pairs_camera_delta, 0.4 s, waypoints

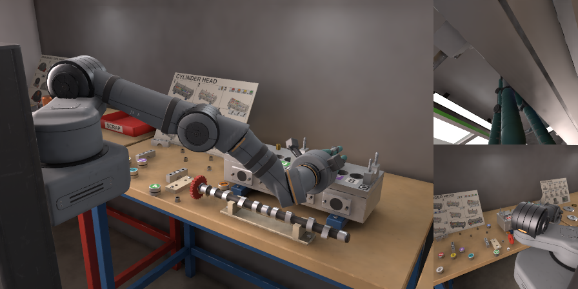R 340 29 1071, 61 -22 76, 3 97 26, 17. Base. Camera 1359, 0 -94 -34

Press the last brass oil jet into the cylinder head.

position x=+0 y=+10 z=+4 rotation rx=-0.4 ry=+0.4 rz=-1.0 grip=-9 | base forward=+0 left=+0 turn_left=+0.0
